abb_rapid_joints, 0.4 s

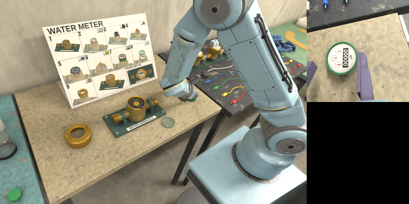R joints -41 39 -20 135 -67 54 -31, 387 -5 52, 1 -80 -60, -100 -1 0, 67. Torso joints 531. Camera 27 544 579, 54 -48 -69, -58 -81 11
MoveAbsJ [-41.1,39.0,-20.3,134.9,-67.4,53.5,-31.3], vmax, fine, tool0;
g_MoveTo 67.3;
Set_torso [531.5];

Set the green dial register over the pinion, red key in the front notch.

MoveAbsJ [-39.8,42.4,-21.1,135.6,-69.7,49.2,-26.3], vmax, fine, tool0;
